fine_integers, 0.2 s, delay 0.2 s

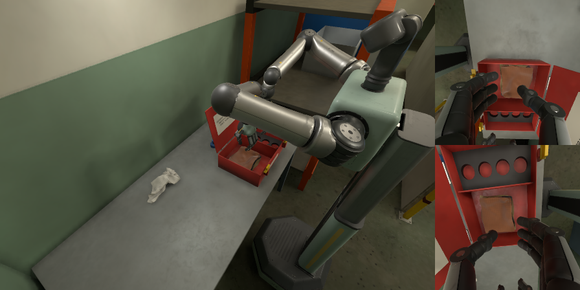R 449 -78 287, 0 0 -100, -100 -1 0, 34, tips 0 -27 145, 23 25 147, 0 25 146, -23 25 146. L 450 89 288, -1 0 -100, 100 0 -1, 34, tips 0 26 145, 23 -25 147, 0 -25 146, -23 -25 147. Base. Camera 86 793 1016, 45 -58 -69, -80 -61 -1
44859,-7798,28713,22330,-22082,1,3417,0,-2669,14505,2303,2506,14673,0,2518,14635,-2303,2483,14646,44989,8875,28762,-22205,-22135,67,3378,0,2646,14472,2303,-2453,14677,0,-2501,14649,-2303,-2507,14666,0,0,0

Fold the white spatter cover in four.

44803,-7799,28733,22320,-22078,24,3457,0,-2730,14558,2303,2525,14621,0,2527,14630,-2303,2600,14687,44938,8874,28799,-22219,-22143,86,3380,0,2735,14489,2303,-2483,14685,0,-2473,14660,-2303,-2545,14669,1281,9308,-512
